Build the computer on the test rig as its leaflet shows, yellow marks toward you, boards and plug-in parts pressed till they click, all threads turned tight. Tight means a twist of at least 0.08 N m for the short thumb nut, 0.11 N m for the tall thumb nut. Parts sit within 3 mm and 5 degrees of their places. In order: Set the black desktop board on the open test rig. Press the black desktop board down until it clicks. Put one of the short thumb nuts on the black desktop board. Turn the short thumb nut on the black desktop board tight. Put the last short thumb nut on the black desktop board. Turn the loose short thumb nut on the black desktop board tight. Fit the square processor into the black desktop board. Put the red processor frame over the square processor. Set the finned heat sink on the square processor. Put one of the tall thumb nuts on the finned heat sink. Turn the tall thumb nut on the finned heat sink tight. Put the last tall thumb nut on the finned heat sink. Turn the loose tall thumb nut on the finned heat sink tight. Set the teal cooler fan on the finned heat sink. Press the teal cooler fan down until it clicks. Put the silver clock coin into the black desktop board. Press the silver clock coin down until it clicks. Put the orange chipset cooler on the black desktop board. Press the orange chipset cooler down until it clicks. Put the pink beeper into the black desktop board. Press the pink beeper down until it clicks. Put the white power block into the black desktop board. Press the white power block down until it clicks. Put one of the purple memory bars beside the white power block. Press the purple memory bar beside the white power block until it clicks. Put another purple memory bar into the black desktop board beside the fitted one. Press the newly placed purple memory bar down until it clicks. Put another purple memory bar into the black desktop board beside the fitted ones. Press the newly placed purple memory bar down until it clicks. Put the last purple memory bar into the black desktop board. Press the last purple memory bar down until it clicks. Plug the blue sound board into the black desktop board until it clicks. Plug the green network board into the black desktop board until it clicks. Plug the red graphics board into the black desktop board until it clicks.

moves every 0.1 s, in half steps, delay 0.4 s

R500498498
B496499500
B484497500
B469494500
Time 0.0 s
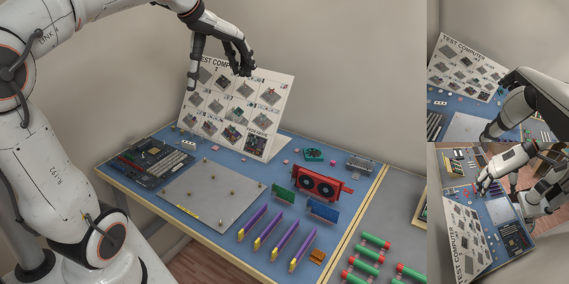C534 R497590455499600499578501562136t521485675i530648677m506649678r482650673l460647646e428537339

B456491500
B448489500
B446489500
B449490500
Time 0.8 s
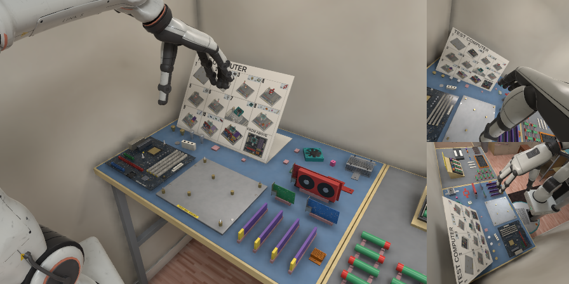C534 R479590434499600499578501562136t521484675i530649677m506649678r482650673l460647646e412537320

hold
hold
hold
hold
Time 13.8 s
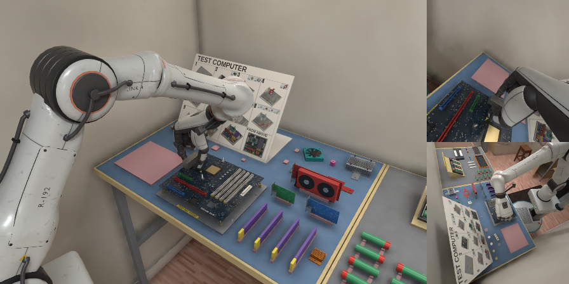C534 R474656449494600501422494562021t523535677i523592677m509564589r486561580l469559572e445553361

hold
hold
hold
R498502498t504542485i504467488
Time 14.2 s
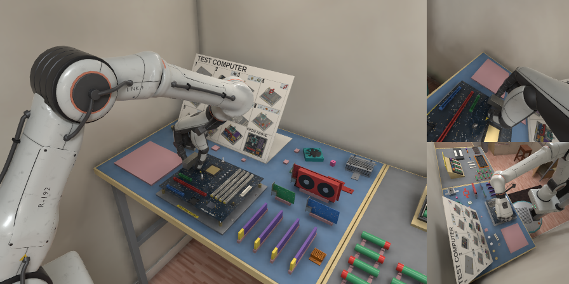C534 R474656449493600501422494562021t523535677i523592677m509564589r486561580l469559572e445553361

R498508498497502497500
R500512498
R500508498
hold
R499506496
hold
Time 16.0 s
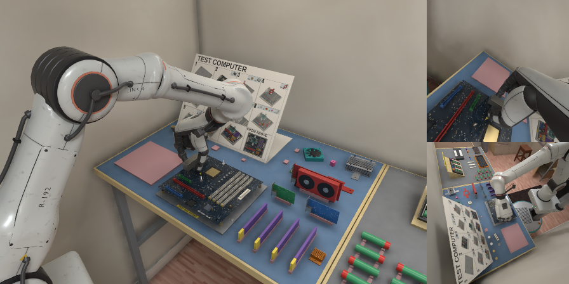C534 R474658449494600500422495563021t523536677i521592677m509564589r486561580l469559572e445553361

Rt502542484
R500498500
R500498500498502500500
R498498500
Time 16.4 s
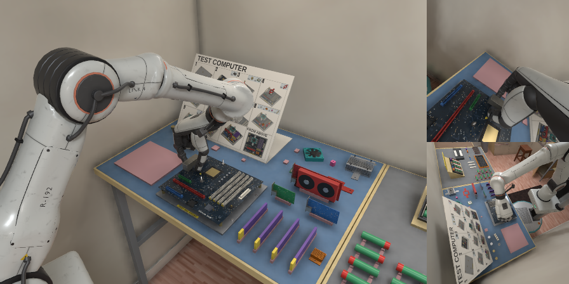C534 R474658449494600500420495559021t524536677i521592677m509564589r486561580l469559572e445554362

R497498495498500498500t501542484
hold
R499496494498498498500
R499494494498496498500
R501496496498498498500
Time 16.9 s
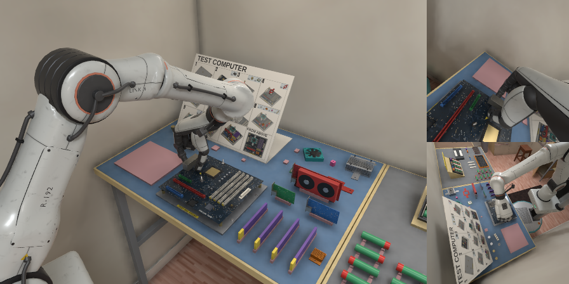C534 R474658449494600500420495560021t523536677i521592677m509564589r486561580l469559572e445554362

R503496497498502500500
R502494498
R502494500498502498500
hold
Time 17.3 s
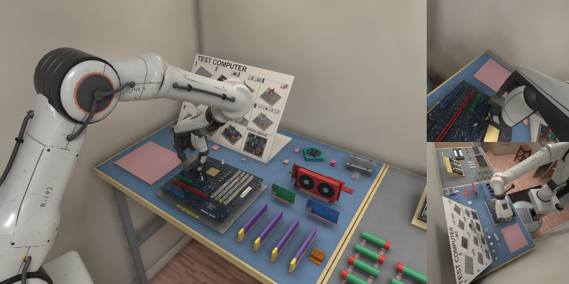C534 R474658448494600500419495559021t522536676i521593678m509564589r486561580l469559572e445554362

R498496500498498498500
R496496499498496498500
R495496497
hold
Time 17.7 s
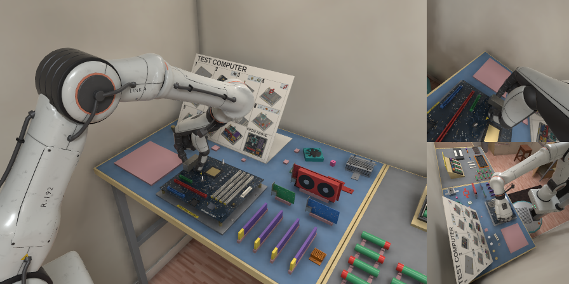C534 R475658449494600500420495560021t522536676i521592678m509564589r486561580l469559572e446554362

R499494496
R501494496500502498500
hold
R500496498
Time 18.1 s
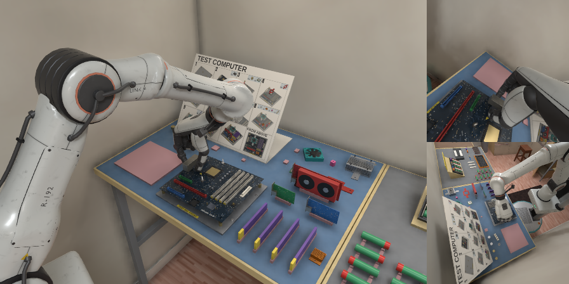C534 R474658449494600500419496559021t522536676i521592678m509564589r486561580l469559572e445554362

R500496498498498500500
hold
hold
hold
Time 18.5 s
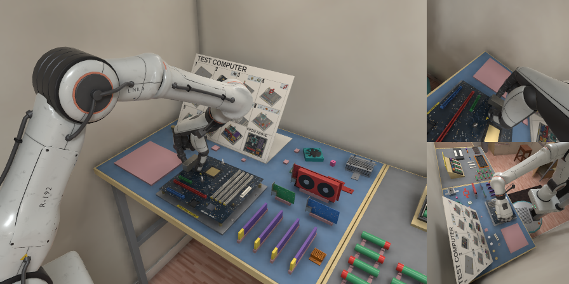C534 R474658448494600501420495560021t522536676i521593678m509564589r486561580l469559572e445553362

R500502498
R500506498
R500508498496500499500
R500504498
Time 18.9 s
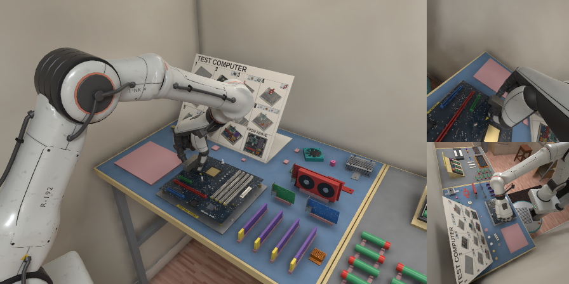C534 R474658449494600500420495559021t522536676i521592678m509564589r486561580l469559572e446554362

R500500498
hold
hold
R498498498
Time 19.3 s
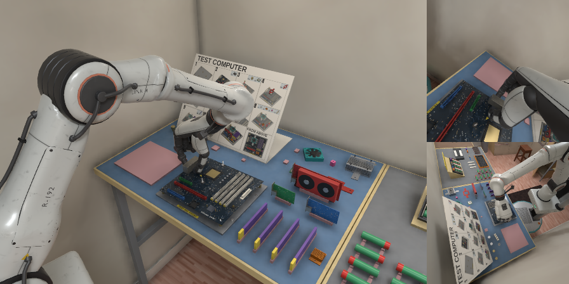C534 R474660449493600499420495560021t522536676i521593678m509564589r486561580l469559572e446555363

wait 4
R500500498500500500500t500524494i503481495
R500498498t500502500i500498500
Rt500499500i500501500
R498496498t500499500i500502500
R498480498t500499499
R498464498t500499500i500502500
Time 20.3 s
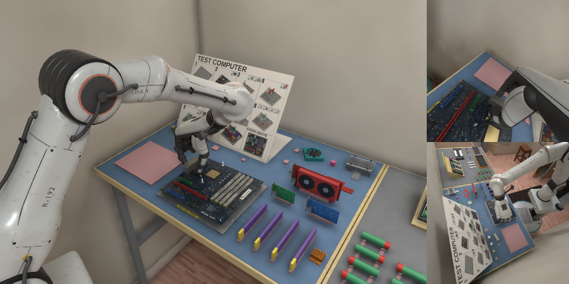C534 R474660449493600500420494560021t522536677i521593678m509564589r486561580l469559572e447555363

R500462498t500496500i500505500m500500503r500498503l500499502
R500470498t500498500i500504500m500498509r500499505l500499505
R500482498t499500500m500499508r500499505l500498504
Ri500501500m500501506r500498509l501498507
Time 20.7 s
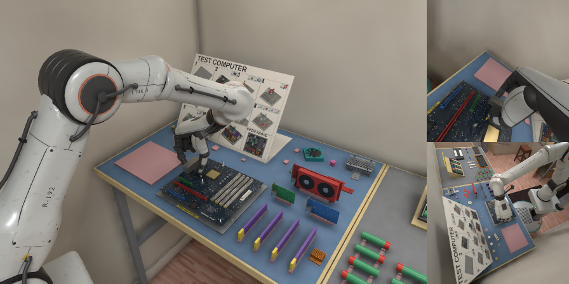C534 R474658449493600499420495560025t522533676i521595678m509564589r486561580l469559572e445554362

Rt500502500m500501505
Rt500501500m500500503r500499507l500501504
R501498496t500503500i500498500m499498506l501499504
R509498486t500505500i500495500l501499503
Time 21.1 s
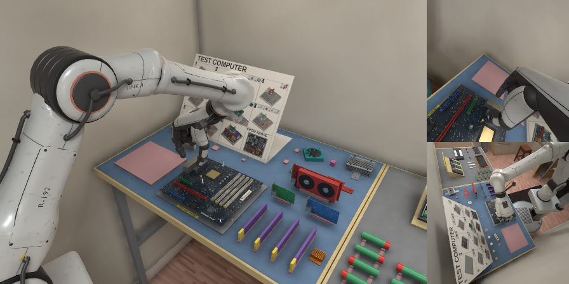C534 R474653449493600499420495560029t521531677i521600678m509563597r486559585l469557577e445553361

R519498471500500498500t500505500
R530498455501500496500t500504500i500495500m500500501
R538498447501500494500t500504500i500495500
R543498442501500494500t500504500i500495500
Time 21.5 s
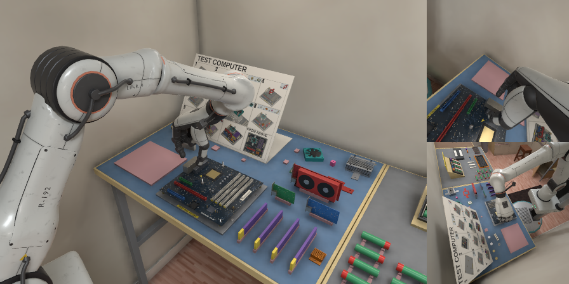C534 R475653448493600499420495560026t521534677i521600678m509562603r486557594l469556584e445553361

R543502442499498494500t500504500i500495500
R538514449499498496500t500504500i500495500
R532524458499500496500t500504500i500495500
R518528475t499504500i500494500
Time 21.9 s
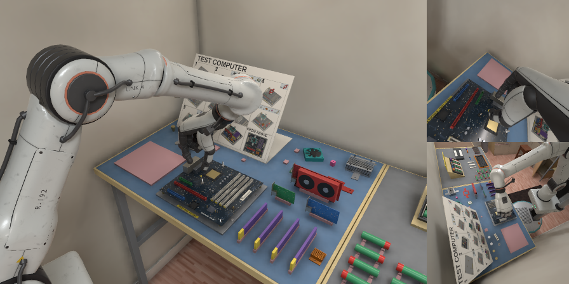C534 R482653439496600500420497560017t522540677i522594678m509561605r486557594l470555585e446551356

R505522489t499504500i500494500
R501512496t500504500i501494500
Rt500505500i501494500
Rt500505500i501494500
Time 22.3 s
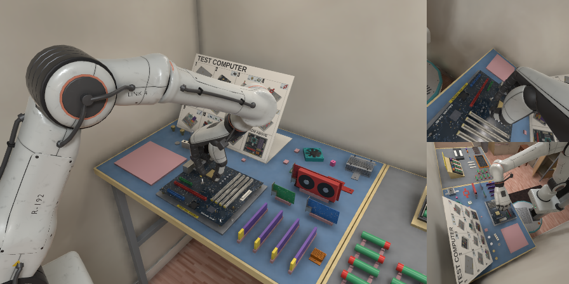C534 R491657429500600501420499560009t522545677i522588678m509561605r486557594l470555585e448551353

R498500500t500505500i500494500
R498510498t500505500i500494500
R498522498t500505500
R500522498t500505500
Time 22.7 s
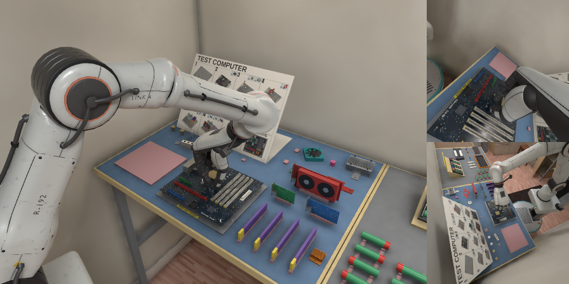C534 R491659429500600500420500559000t521550677i523580679m509562605r486557594l470555585e449551354

R500522498t500508497i501492497
R498530498t502524491i504475490m500500497r500500496l500501497
R500534498t505542480i509458478m500500495l501500496
R500540492t505545476i506454473r500500496l501501496
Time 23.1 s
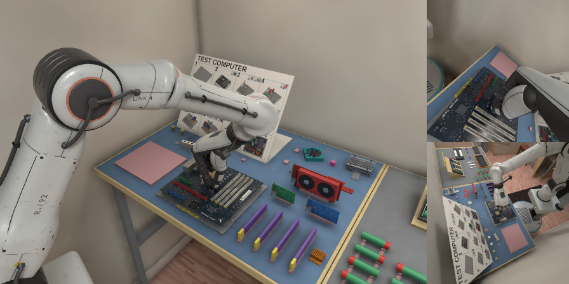C534 R491661429500600500420500560000t522555677i523575679m509562605r486557594l470555585e449552354

R498544491i503456474m500500495r500500496l501501496
Rt508544477i507457474m500500496r500500496
R502546498m500500496r500501496l501501497
Rm500500496r500501496l500501497
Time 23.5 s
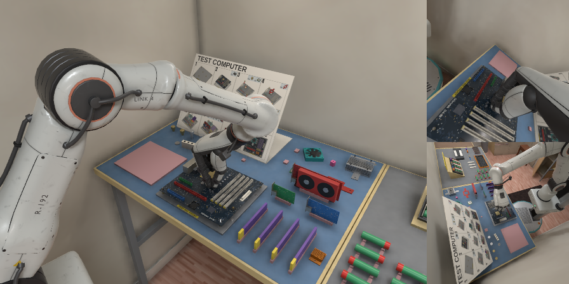C534 R491662429500600500420499560000t521559676i528571678m509562601r486557590l470556581e450552355

Rm500500496r500501496l500501497
R504542499t509543478i508458475
R504530499t507531486i505471484m500500501r499500501l501499501
R504512499t504507496i500497496m500500508r500497504l500500504
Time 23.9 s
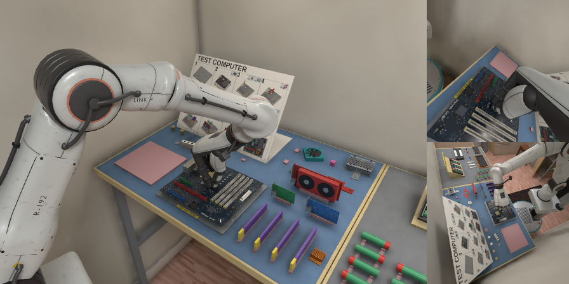C534 R490662429499600500420499560000t518558676i525570677m509562596r486558586l470557577e450552355

R504494499t503489501i497516501m500500509r500499509l500499505
R502474498t503487502i497517501m500501509l500499503
R500462498m500499504l500499502
R498466498m500500503r500500503l500500502
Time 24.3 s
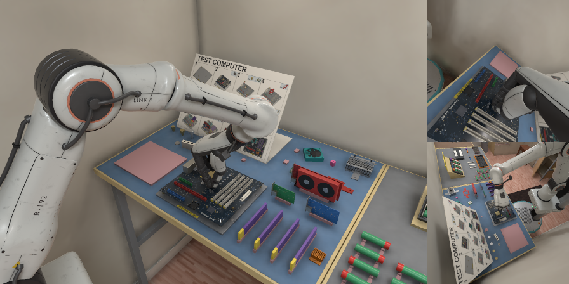C534 R490662428499600500420499560000t518558675i525571677m509562594r486558584l470558576e450552355

R498484498t500498500r500500502l500500502
Ri500501500l500500502
Rl500500502
hold
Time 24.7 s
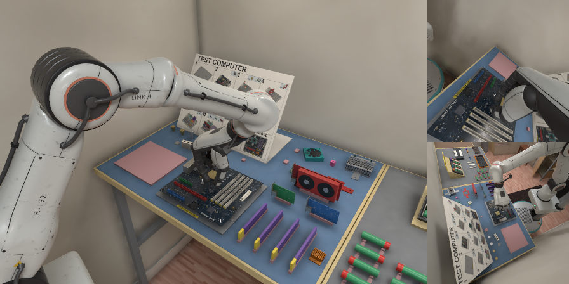C534 R491657429500600500420500559007t521546677i522587678m509562605r486557592l469557580e448551353

Rl501499501
Rl501499501
Rl501499501
R498500500
hold
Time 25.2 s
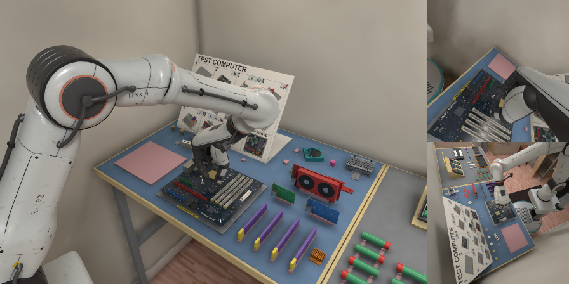C534 R491656429500600500420500559009t521545677i522588678m509562606r486557594l470556584e448550353

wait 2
Rt500498500i500503501m500500501
Rt500486503i500518504m499501513
Rt500465503i502538503m498512543
Rt501454500i507547499m498550565
Rt500456495i509538495m498580553
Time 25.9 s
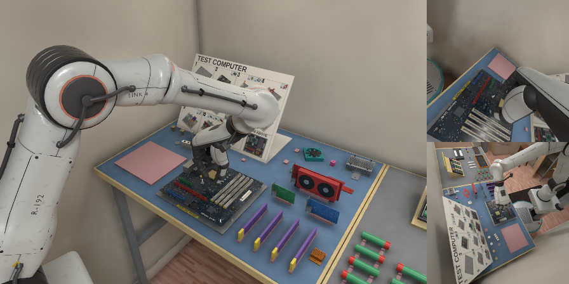C534 R491656429500600500420500559009t521544677i522588678m509562606r486557594l470555584e448550353

Rt500473495i509523496m502561524
Rt500487497m503535502
Rm502515499
hold
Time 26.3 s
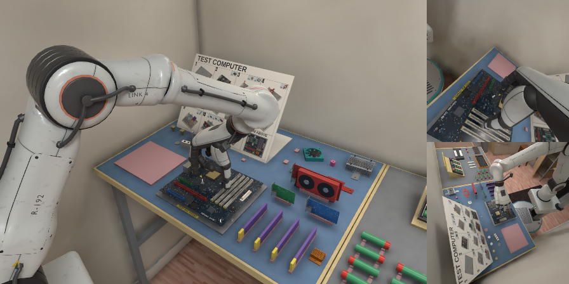C534 R491656429500600500420500559106t521497678i529639679m506611675r486557594l470555584e448550353

hold
hold
hold
R498480498t500511501i500490501m500494500
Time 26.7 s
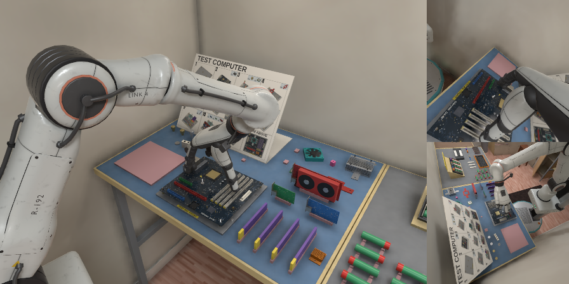C534 R491656429500600500420500559136t521484675i534649677m509648678r486557594l470555584e448550353

R497464503t500517501i500485501m500488500
R490462528500504500500t500516501i500486501m500487500
R482472555500508500500t500513500i500488500m500488500
R477486579500510500500t500514500i500488500m500488500
R471498594500514500500t500514500i500489500m500488500
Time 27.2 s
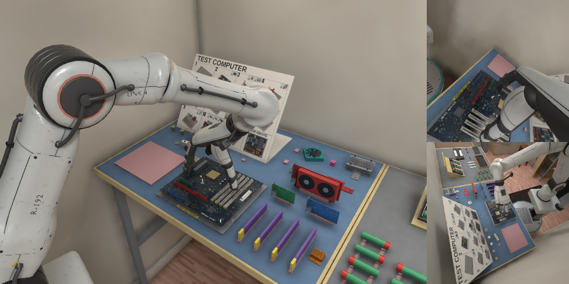C534 R491652429500600500420500559124t522495676i534638678m509643678r486557594l470555584e446549352

R470508600502516500500t500513500i500488500m500488500
R470510600504516499500t500511500i500488500m500488500
R470508598504518499500t500509500i500488500m500488500
R470506598504520499500t500509500i500488500m500488500
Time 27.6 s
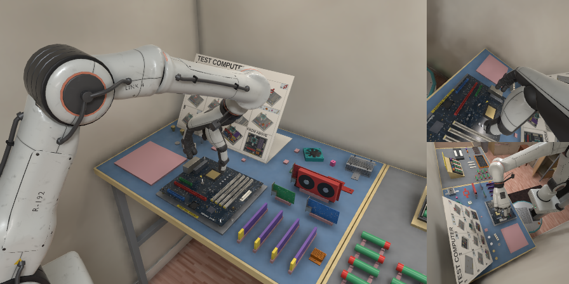C534 R486649445500600499424501566090t522513676i534622678m509626678r486557594l470555584e446552358

R470508600504520499500t500508500i500488500m500488500
R470510598504520499500t500508500i500488500m500488500
R471508596504518499500t500509500i500488500m500488500
R470508598504518499500t500509500i500489500m500488500
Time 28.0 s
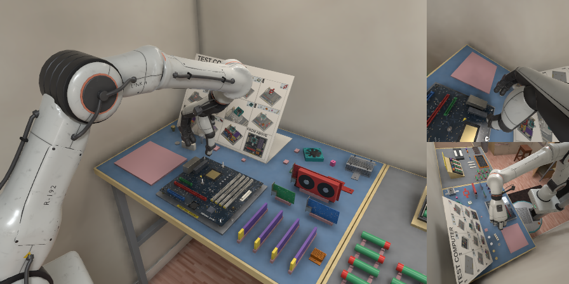C534 R479651467499600499434501575062t522525676i534607678m509611678r486557594l470555584e445557368

R472508598504518499500t500509500i500494500m500490500
R472508598504516499500t500508500i500497500m500495500
R475506587504512499500t500503500m500497500
R477506575504510499500t500503500
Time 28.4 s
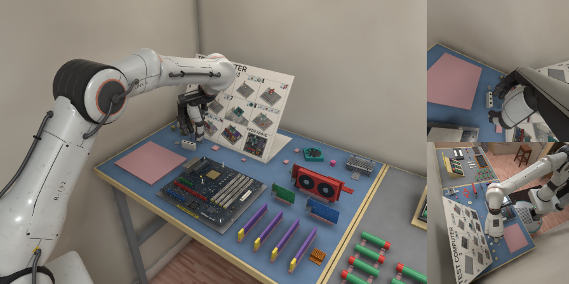C534 R472654488499600498445501584035t522536676i534591678m509595678r486557594l470555584e444565378

R484504554t500503499i500497499m500497499
R490502535505504497500t500501500i500500499m501500500
R497498516t500501500i500501500
hold
